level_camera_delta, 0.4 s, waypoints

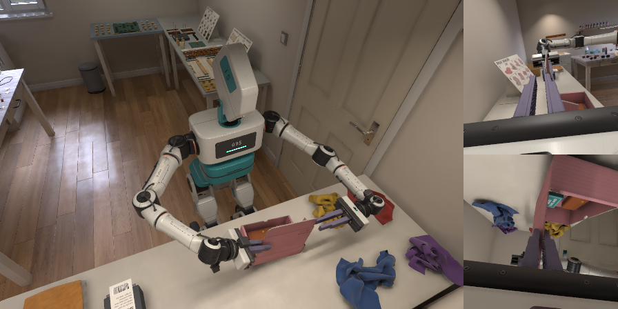R 148 884 436, 77 54 34, -41 0 91, 7. L 340 805 480, -93 -3 -36, -36 -1 93, 17. Base. Camera 1054, 1 69 72, 100 -2 0

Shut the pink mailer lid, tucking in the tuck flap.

R491508496499499503493 L506499501490499526499 B500500500
